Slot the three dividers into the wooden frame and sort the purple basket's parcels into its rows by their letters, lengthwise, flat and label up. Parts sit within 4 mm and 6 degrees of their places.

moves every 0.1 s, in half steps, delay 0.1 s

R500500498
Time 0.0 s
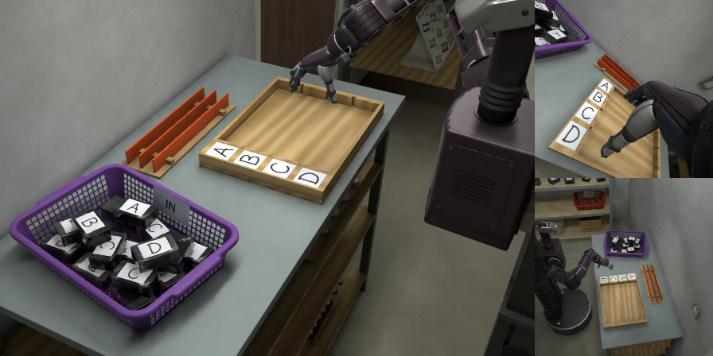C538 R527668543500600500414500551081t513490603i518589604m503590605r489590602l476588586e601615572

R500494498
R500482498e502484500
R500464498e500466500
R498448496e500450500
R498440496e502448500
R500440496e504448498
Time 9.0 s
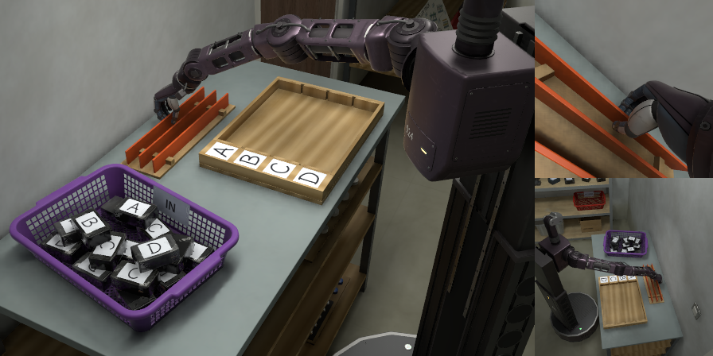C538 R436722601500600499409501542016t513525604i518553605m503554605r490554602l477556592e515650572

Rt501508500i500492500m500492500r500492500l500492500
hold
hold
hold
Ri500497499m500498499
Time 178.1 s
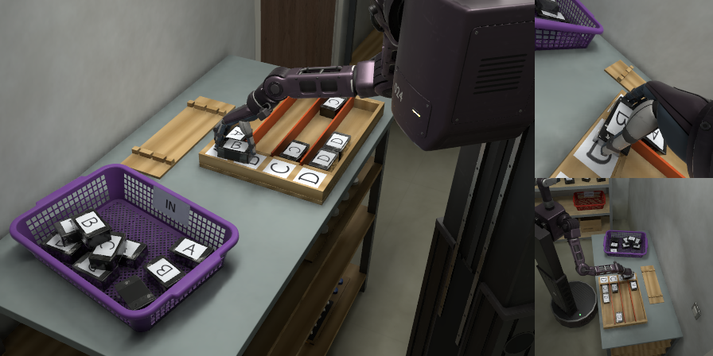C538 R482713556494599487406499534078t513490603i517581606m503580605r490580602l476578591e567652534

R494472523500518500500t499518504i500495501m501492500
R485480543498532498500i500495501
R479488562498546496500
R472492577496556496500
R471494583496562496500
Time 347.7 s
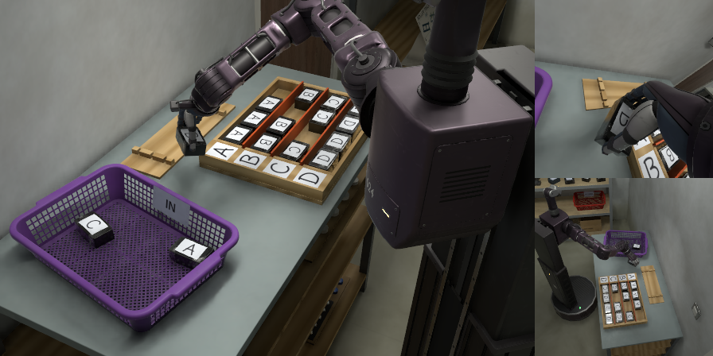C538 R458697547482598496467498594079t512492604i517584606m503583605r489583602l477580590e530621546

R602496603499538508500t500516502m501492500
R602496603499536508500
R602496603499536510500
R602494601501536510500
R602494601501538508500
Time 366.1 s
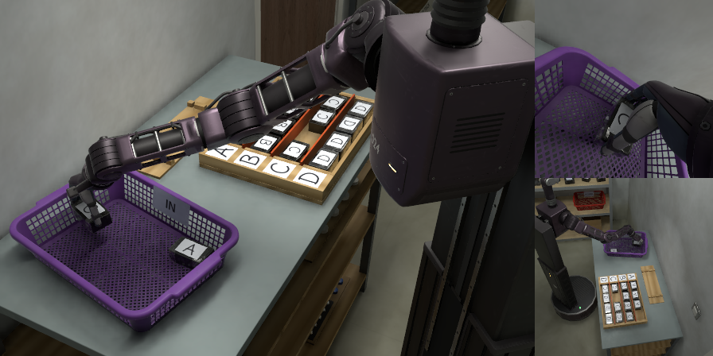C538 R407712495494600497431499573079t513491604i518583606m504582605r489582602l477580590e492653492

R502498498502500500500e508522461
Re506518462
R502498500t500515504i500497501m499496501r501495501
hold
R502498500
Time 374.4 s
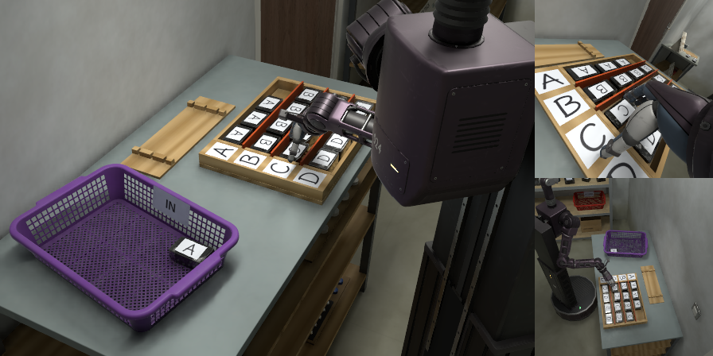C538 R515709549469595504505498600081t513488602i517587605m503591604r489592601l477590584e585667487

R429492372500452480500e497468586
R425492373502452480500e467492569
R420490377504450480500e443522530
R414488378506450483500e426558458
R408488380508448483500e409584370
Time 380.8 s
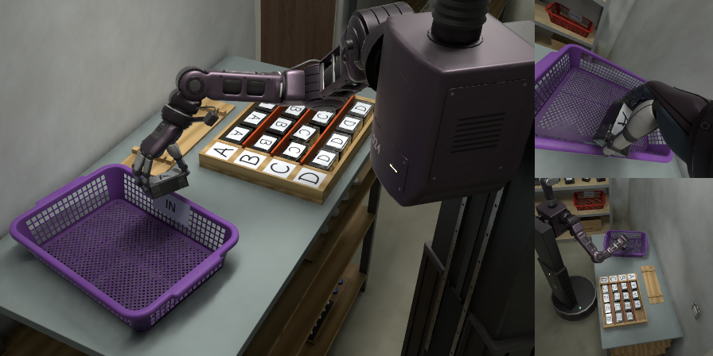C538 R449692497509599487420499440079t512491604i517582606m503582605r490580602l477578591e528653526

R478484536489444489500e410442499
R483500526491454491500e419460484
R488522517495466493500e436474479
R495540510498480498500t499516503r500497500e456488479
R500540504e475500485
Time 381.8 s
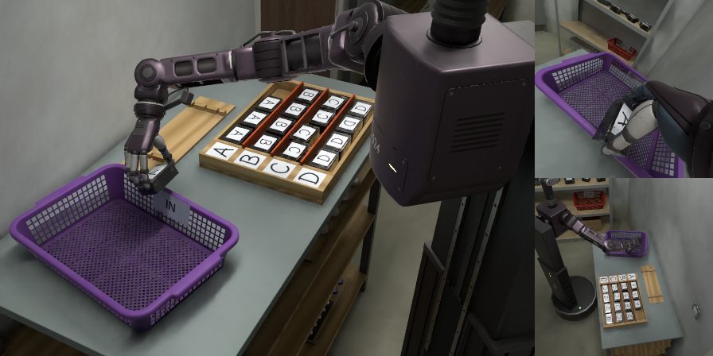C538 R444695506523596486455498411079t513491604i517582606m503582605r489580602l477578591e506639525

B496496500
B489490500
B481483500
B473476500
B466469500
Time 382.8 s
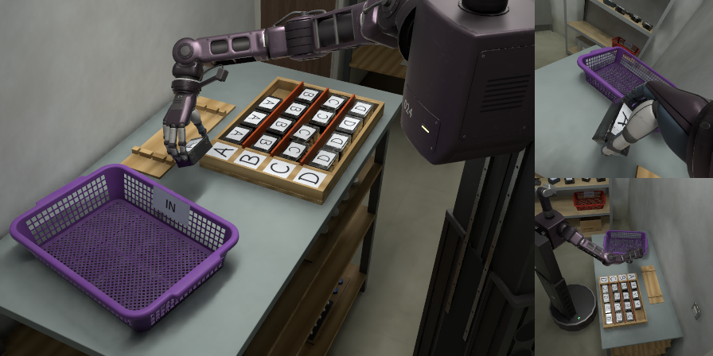C538 R463696534523596486455498411079t513491604i517582606m503582605r489580602l477578591e525639553

B446452500
B447452500
B450455500
B454458500
B458462500
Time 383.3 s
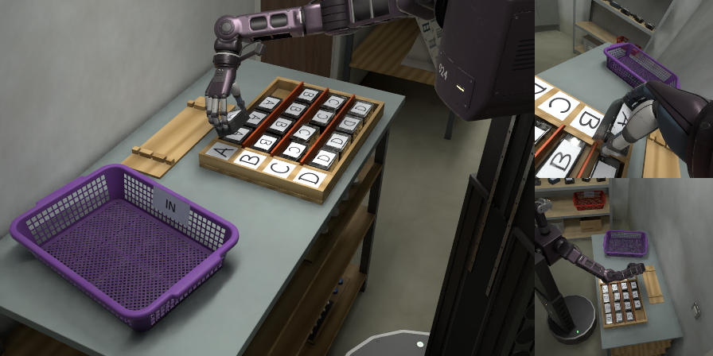C538 R483695564523596486455498411079t513491604i517582606m503582605r489580602l477578591e545639583

B464467501
B471474500
B478480500
Rt498514503i501494501r500496501 B486488500
B494494500
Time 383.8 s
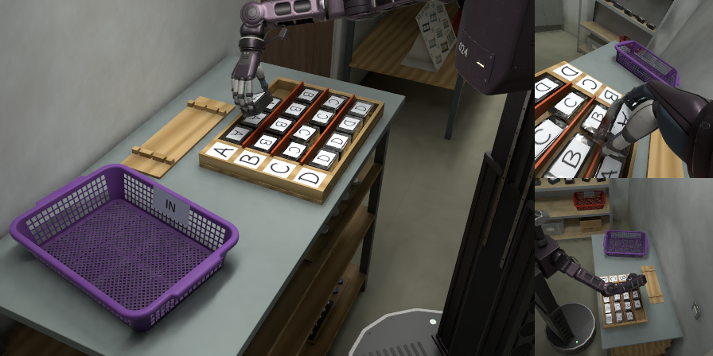C538 R497695585523596486455498411079t513491604i517582606m503582605r489580602l477578591e559639604

B496493500
Ri500495501r500498500 B491485500
B483473501
B476462500
B472454500
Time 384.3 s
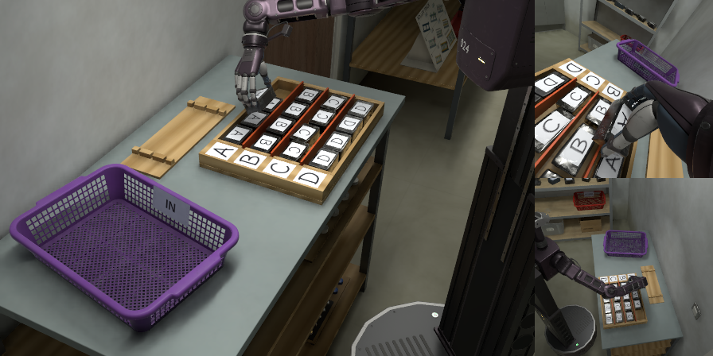C538 R498695590524596487455499411079t513490603i518582606m503581605r489580602l477578591e560639610

B468448500
B467446501
B468447500
B469449500
B473457500
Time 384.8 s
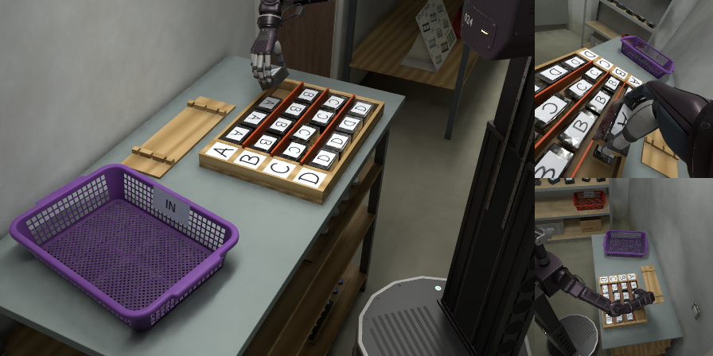C538 R508695620523596487455498411079t513490603i518582606m503581605r489580602l477578591e569639639

B477464500
B485475500
B491485500
hold
hold
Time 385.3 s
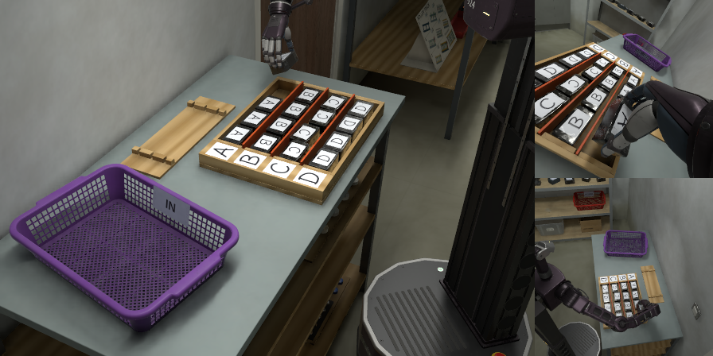C538 R514695639523596486455498411079t513490603i518582606m503581605r489580602l477578591e575639658

hold
Rt500515503
hold
hold
hold
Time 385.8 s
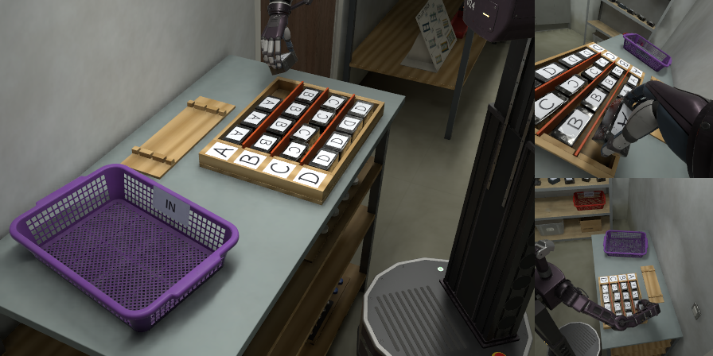C538 R513695638523596487455498411079t513490603i518582606m503581605r489580602l477578591e575639658

hold
R500526500e489502491
R500552504e478506480
R499568508500498500500e469508467
R497558508502498502500e469510467
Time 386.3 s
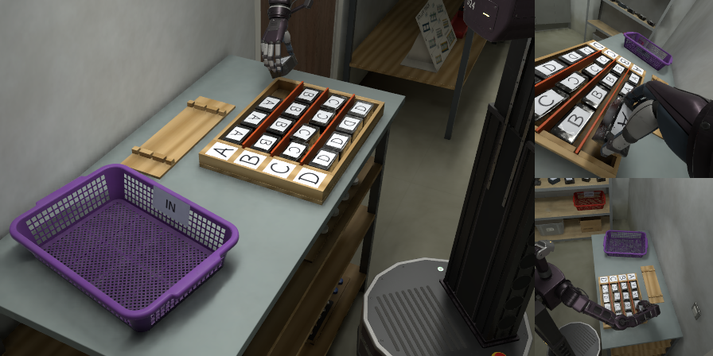C538 R513700639524596486455498411079t513490604i518582606m503581605r489580602l477578591e573640656

R500538504
hold
hold
R502498498
hold
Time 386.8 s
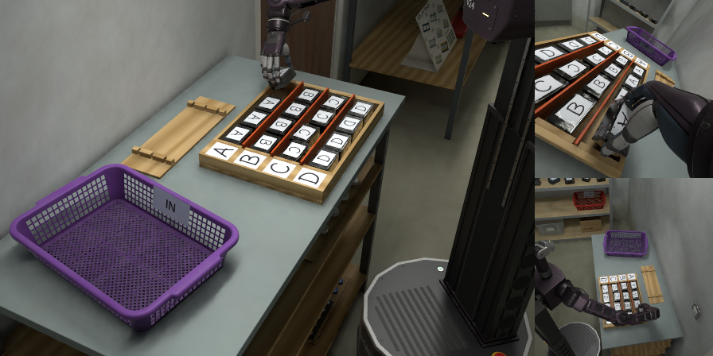C538 R513708640523597487456498410079t513490604i518582606m503581605r489580602l477578591e569641652

hold
hold
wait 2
R504496496
hold
hold
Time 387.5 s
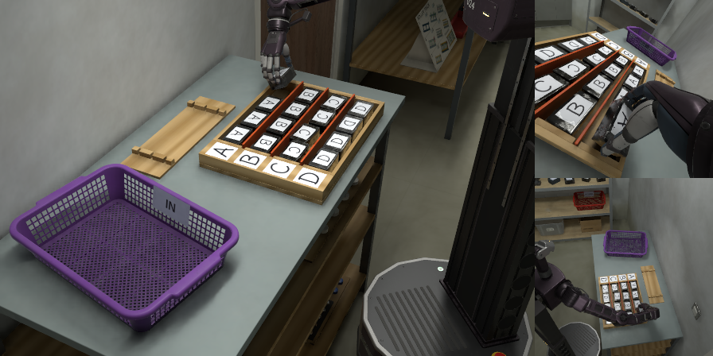C538 R513708640523597487456499410079t513490604i518582606m503581605r489580602l477578591e570641652

hold
R502516496
R500534496500500502500
R500544496
R500540496
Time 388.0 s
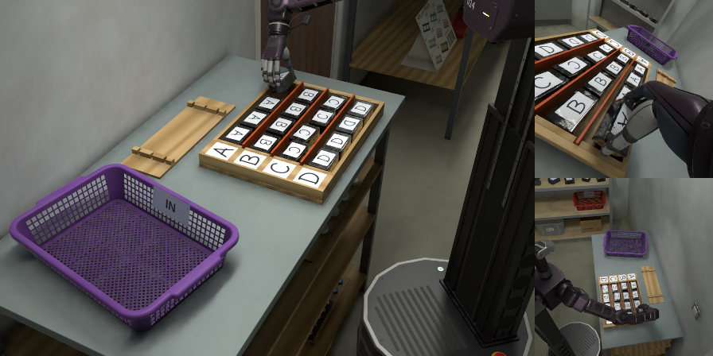C538 R513712640522597487456498410079t513490604i518582606m503581605r489580602l477578591e569643650

R502526496
R504510496500500500500
hold
hold
hold
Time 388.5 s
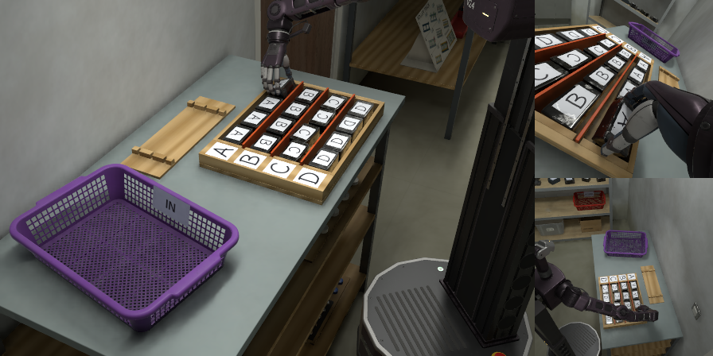C538 R513717640522597487456498410079t513490604i518582606m503581605r489580602l477578591e564644643

R500498500t498515503r501497501
hold
hold
hold
Rt499515503r500498500
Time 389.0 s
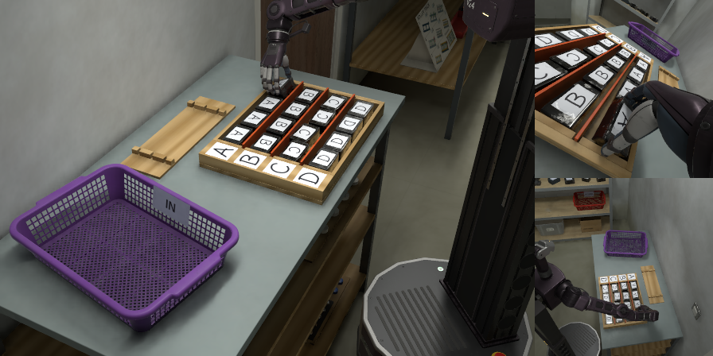C538 R512717640522597487456498410079t512490603i518582606m503581605r490580603l477578591e562643642

hold
hold
Rt500507502i500497501m500496500r500499500
Rt500499500i500499500m500499500r500500501
Rt500498499i500502500m500502500r500502500l500502499
Rt500496498i500504499m500504500r500504500l500503499
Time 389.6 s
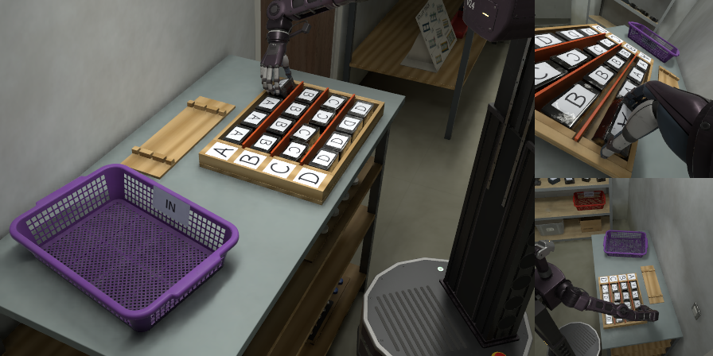C538 R512717640522597487456498410081t513488603i518582606m503582605r490581603l477578591e562643642

Rm500504500l500504499
Rt500501500i500505498m500508499r500508499l500508496
Ri500505498r500507499l500507496
Rt500502501r500506499
Rl499504498
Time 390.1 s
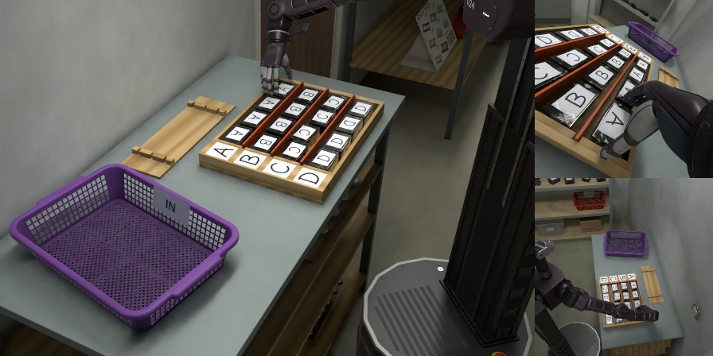C538 R512717640522597487456498410081t513488602i518589604m503591605r489590602l478585587e562643642

Ri500501500
R502488496i500501500l499504498
R503470490
R509460473502500504500
R520470440505502509500
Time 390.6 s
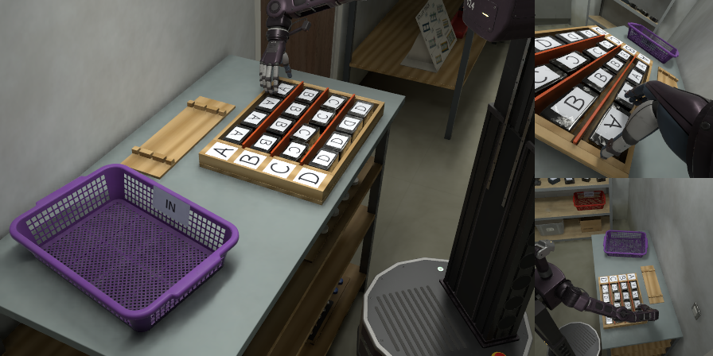C538 R512714639522597487456498410081t513488603i518591603m503591605r489591602l477589585e565644646

R532484405507504511500
R539494373507506513500e561496547
R543498356508506515500
R544500348508506517500
R544500346508506517500
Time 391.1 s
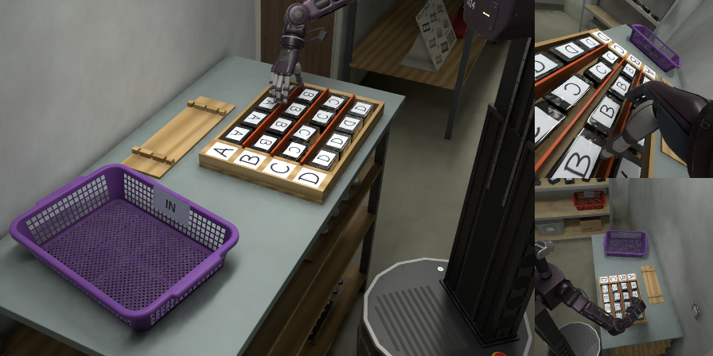C538 R520711615513599494453500412081t513488603i518591603m503591605r489591602l477589585e581643659

R544498350506506517500
R538498365507506515500
R531498395505504511500
R520500428503504506500
R512500465502502504500
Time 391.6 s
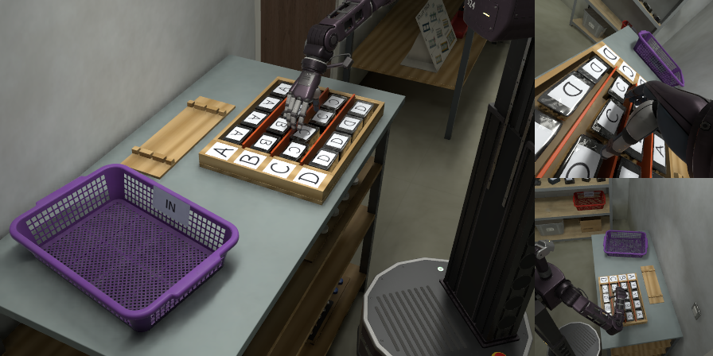C538 R528711585501600499449500414081t513488603i518591603m503591605r489591602l477589585e582650654

hold
hold
hold
hold
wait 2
R500500498
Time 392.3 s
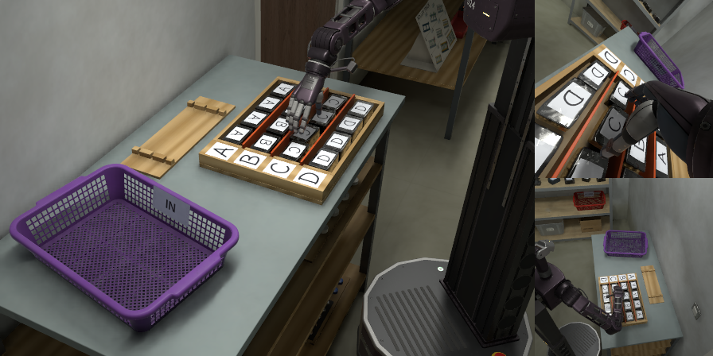C538 R529711583500600500448500414081t513488603i518591603m503591605r489591602l477589585e582652652

R498500498
hold
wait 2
R502506500t500509502i500491502m500490501r500489500l500492504
R502510500t500512502i500488502m500488501r500487500l500490505
R500514498t500510501i500491501m500489500
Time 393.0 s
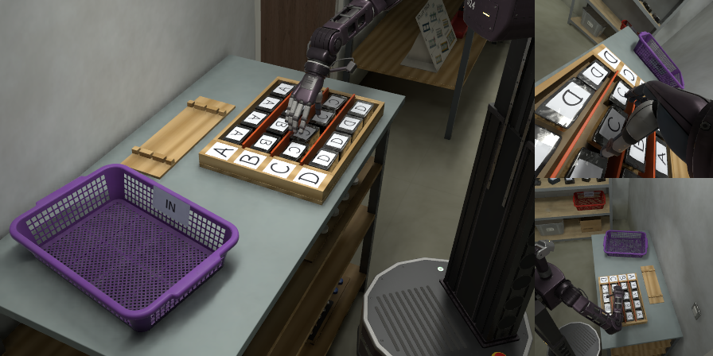C538 R528711583500600500448500414081t513490603i518589604m503589605r489589602l477587586e582652652

R500514498502500500500t500506500i500495500m500495500r500496500
R500514498t500505501m500499500
R500514500t500516500i500492500m500496500
R500514498t500501500i500499500m500499500
R500512498t500496499
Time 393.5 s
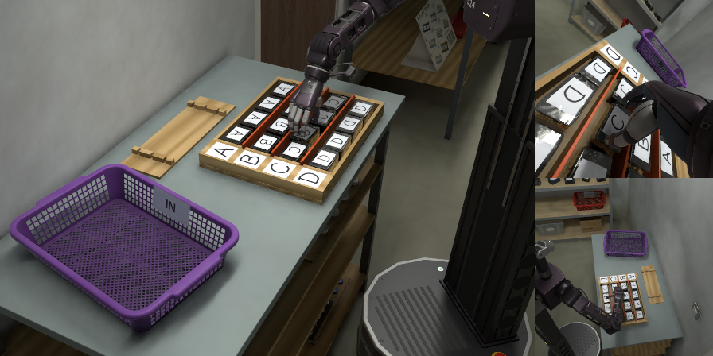C538 R528715583500600500448500414060t513505605i518577605m503578605r490578602l477577591e582653651

R502508498
Rt500496500
hold
R500498498
hold
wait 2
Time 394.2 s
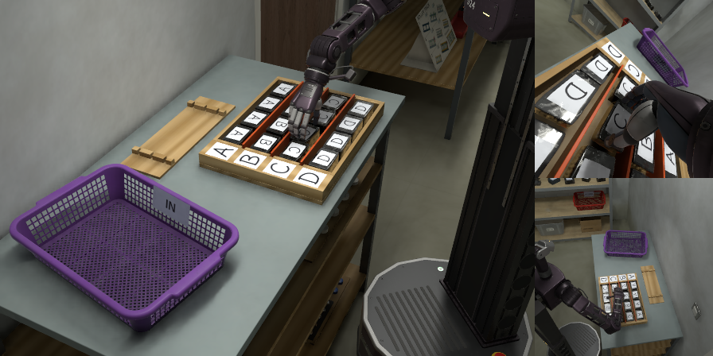C538 R528717583500600500448500414064t513501605i518577605m503577605r490578602l477577591e582654650

R500502498498500502500
R500504500496500502500
R502506500
R502504500
R504502498500498500500
R504500498500496500500
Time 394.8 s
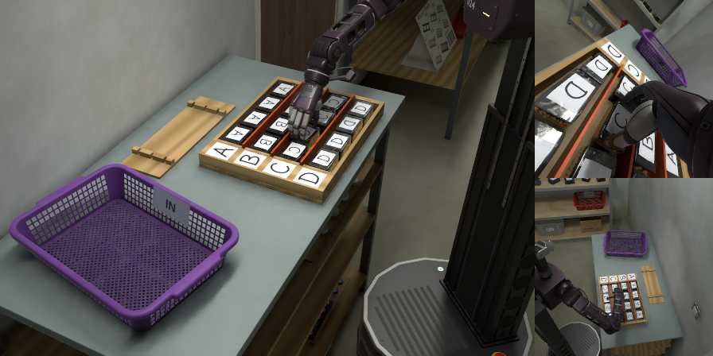C538 R528718583499600498448498414064t513501605i518577605m503577605r490578602l477577591e583654650

R506500501500492500500
R508500501500492500500
R510500499500492500500
R510498497500494500500
R508498497500494500500
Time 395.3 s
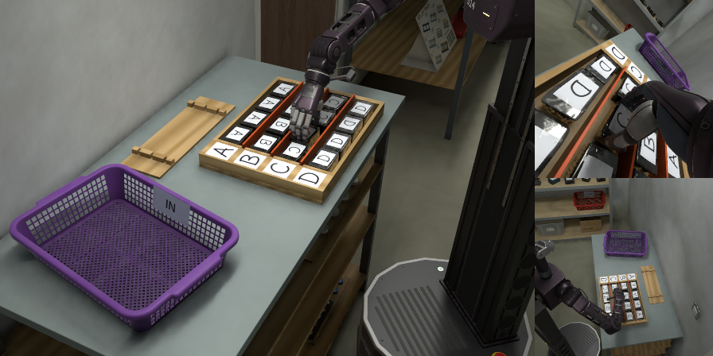C538 R530718583499600498453498412064t513501605i518577605m503577605r490578602l477577591e582653651

R506500497
R506500497
hold
hold
hold
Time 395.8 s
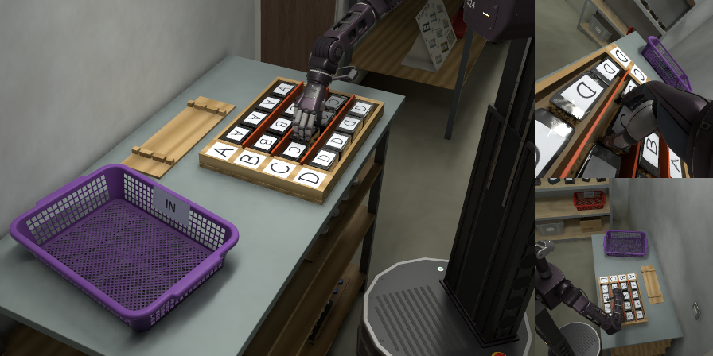C538 R531718583499600498455498411064t513501605i518577605m503577605r490578602l477577591e583653652

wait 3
R496498498500504502500t500504500i500498500m500499500r500496500l500499500
R490496497500508502500t501518500i500490501m500495500
R486496499500512500500t500506500i500496500m500498500r500497500
R486498499502512500500t501520498i500488500m500493500
R492502499t499493499i500503499m500499500l499503499
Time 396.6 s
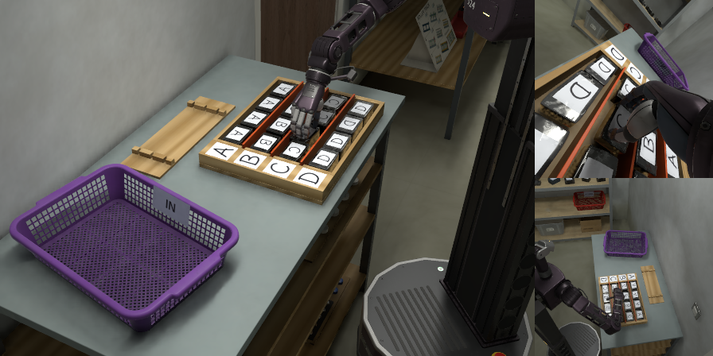C538 R529717583499600498450498413049t513511605i518571606m503574605r490575602l478573592e583654651

R498504498m500501500
R500506498i500507500
Rt500494500m500501500
Rt500496500
R502504500t501496501
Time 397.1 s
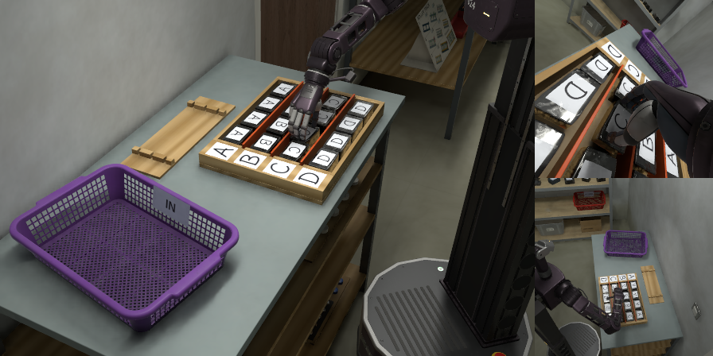C538 R528718583499600499448498414056t512506604i518574606m503574605r490575602l478574592e583654650

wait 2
Rt501498500
Rt501502500i500499500m500499500
Rt501510500i500495500m500497500
Rt501517499i500492500m500495500
R502504498498500500500t500499500i500501500m500501500
Rm500503500
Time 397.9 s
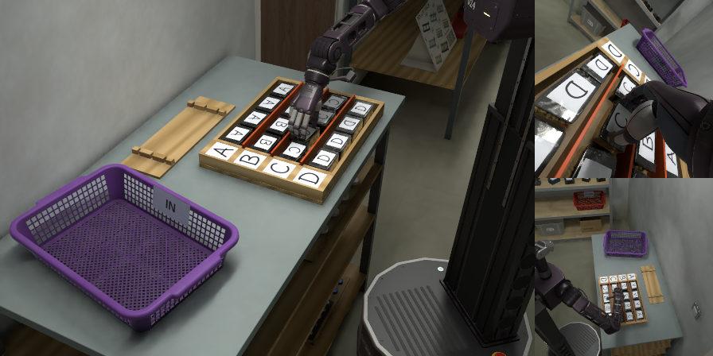C538 R528718583499600499448499414049t513509605i518570606m503571605r490575602l478575592e583654650

Rt500490500
Rt500491499
R502506500t500493499
hold
Rt500498500
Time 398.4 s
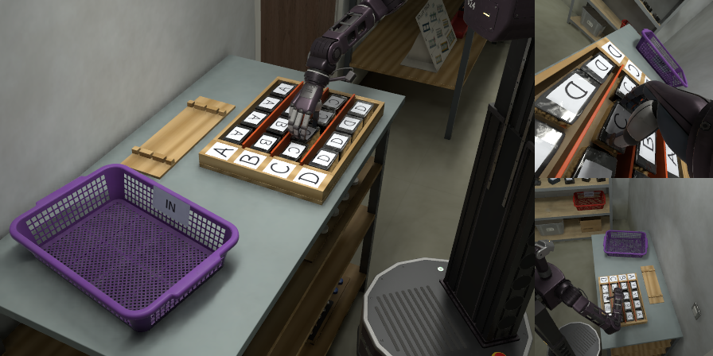C538 R528718583499600499448498414059t512503604i518574606m503574605r490575602l478575592e583654650

R500500498t500501500
Rt501502500
hold
Rt501502501
hold
Rt500502501
R500502498t500502500
R502502498
R504502498500498500500t500503500
R506502499500496500500
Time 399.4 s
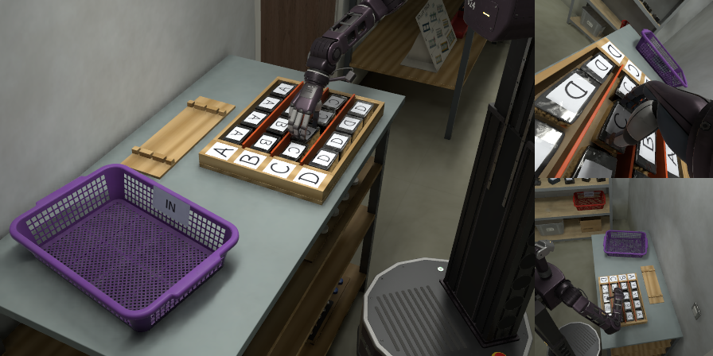C538 R528718583499600498448498414058t513503605i518574606m503574605r490575602l477575592e583654650

R508502499500494500500t500503500
R508502497
R508502497500496500500
R508502497500496500500
R508502497t501501500
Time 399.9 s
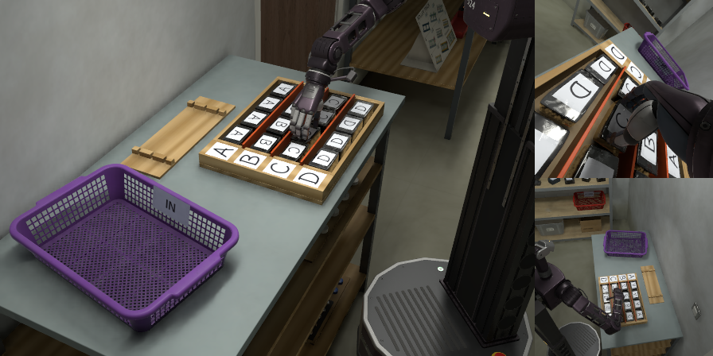C538 R529718583499600498451498413056t512505604i518574606m503574605r490575602l477575592e583654651

R509502495
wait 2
Rt502500500
Rt502499500
R502502498
hold
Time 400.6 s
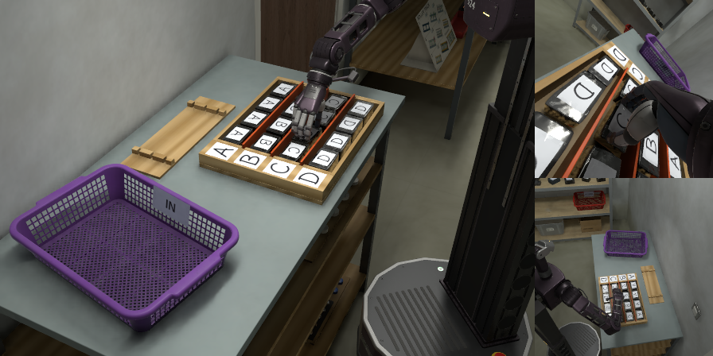C538 R531718582499600498452498412056t513506604i518574606m503574605r490575602l477575592e583654651

Rt501499500
hold
R502502498m500500501
hold
R502502498500498498500t501498500
R502502500499496492500
R502504500497496486500t500499500
R504504500497494488500
R506504501499492494500t499500500
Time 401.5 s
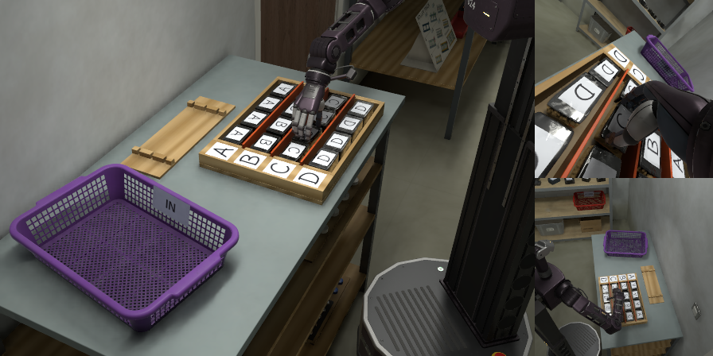C538 R531718582504600496454498411058t514504604i518574606m503574605r490575602l477575592e581653651

R508506501500492498500
R508506501502492498500
R506504501502492498500t500501500
R506504501m501499500
R504506500502496498500
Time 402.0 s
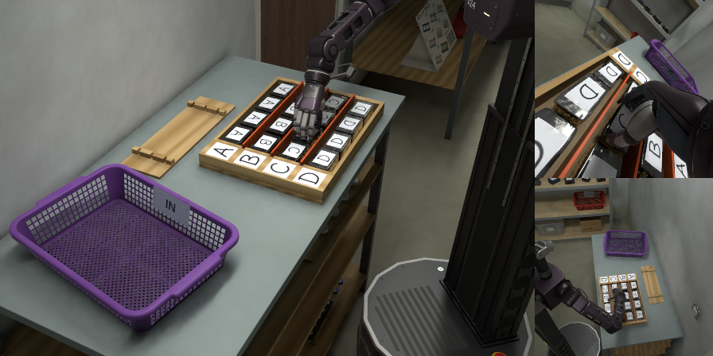C538 R532718583505600496459498409058t513504604i518574606m503575605r490575602l477575592e581652651

hold
R502504498
hold
Rm501498501
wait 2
R504500498t500489500i500512500m501511501r500510500l499509496
R504498500502500498500t500488500i500511500m501514500
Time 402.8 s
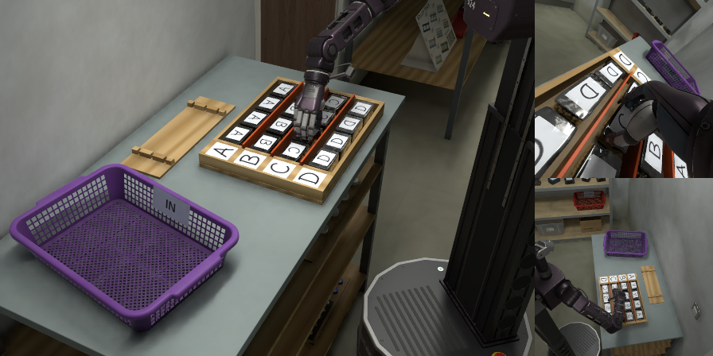C538 R532718583505600496460498408058t513504604i518574606m504574605r490575602l477575592e580652651

R500496500506504499500i500508499m500515500r500509500l499508496
R496494500512508501500m500510499r500504500l499506497
R494494497514512503500m499502500
R494496497514512503500i500501500m499497500
R496500500m500495500
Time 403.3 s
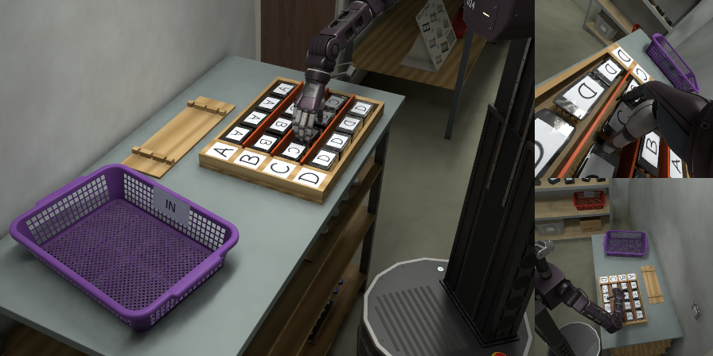C538 R531717583504600503456504410081t513493604i518585605m504590605r489586602l477583588e580652651

R498502500
hold
hold
R502502498502500500500
Rm499500500
Rm499499500
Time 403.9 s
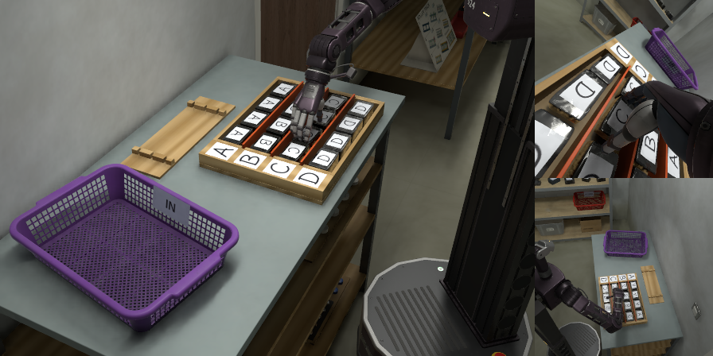C538 R531717583504600506454507412081t513493604i518586605m504586605r489586602l477584588e580653650

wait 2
R498498496
R499498494
R497498492
hold
R498502496
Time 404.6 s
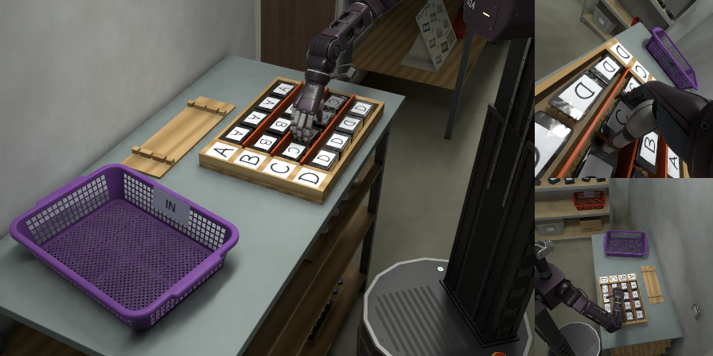C538 R531717583504600506454507412080t513493604i518586605m503585605r489586602l477584588e580653650

R500504498
R500504498
R502504498
Rm501501500
R504502500
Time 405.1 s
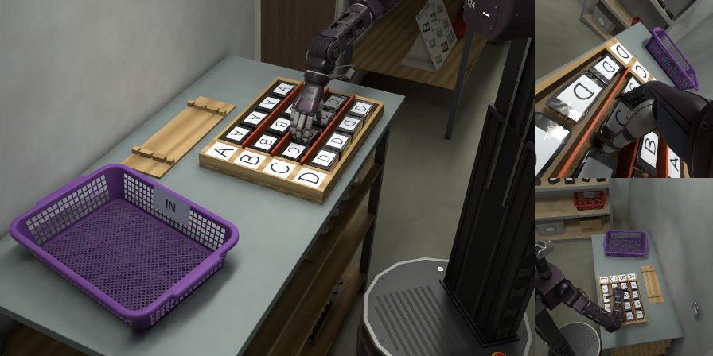C538 R530717582504600506454507412080t513493604i518586605m503585605r489586602l477584588e580653649

R504502502
R506502505
R508502505
R508502505
Ri500498500m500499501
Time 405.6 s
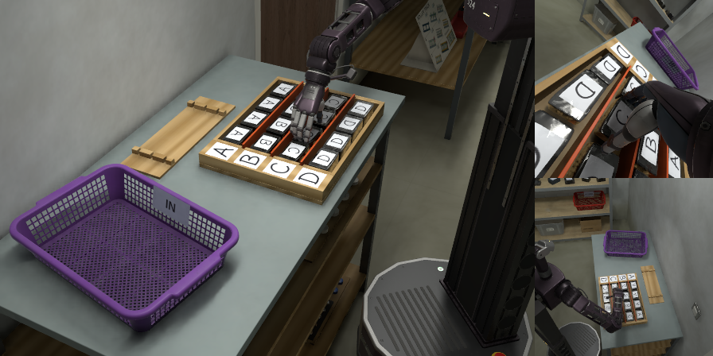C538 R531717583504600506454507412081t513493604i518587605m504587605r489586602l477584588e580653650

hold
Rm500498501
hold
hold
R504502502
R506504503i499499501m500498500
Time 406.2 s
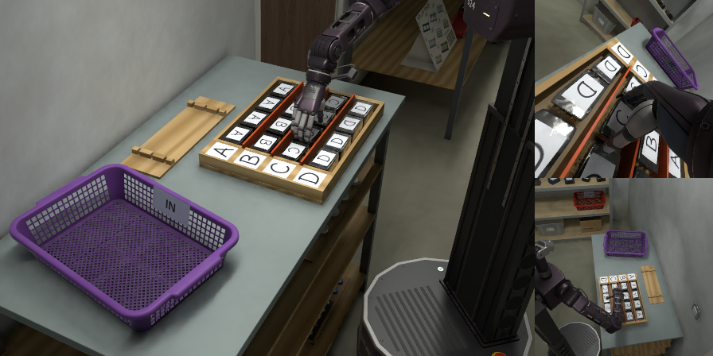C538 R531717583503600505454506412081t513493604i518585605m503586605r489586602l477584588e581653650

R506504505
R506504505
hold
Ri500499500
Rm500497500
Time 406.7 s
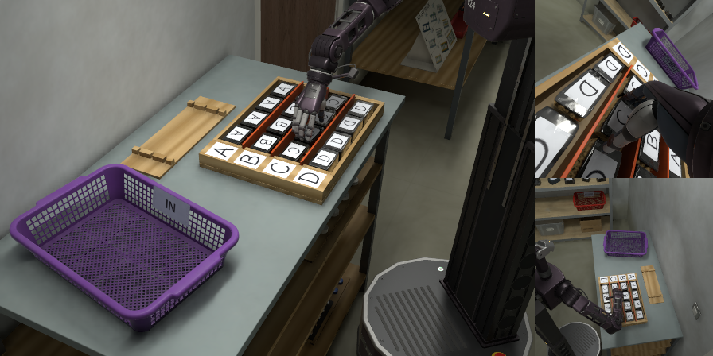C538 R532717584503600505454506412081t513493604i517585606m503587605r489586602l477584588e581653651

hold
Ri501501500m501497501
hold
Ri501502499
R502500500
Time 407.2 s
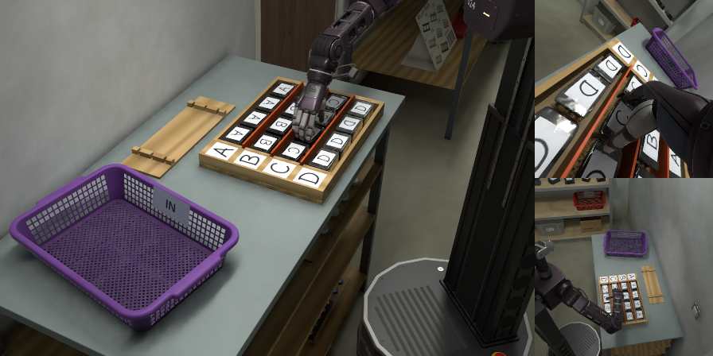C538 R532717584503600505453506412080t513493604i518585606m504586605r489586602l477584588e581652651

R504496500i500501499
R502488500i500502498
R502478498i500503498m500499500
R500460498m499501499
R502444502500502500500i500503499m499502499
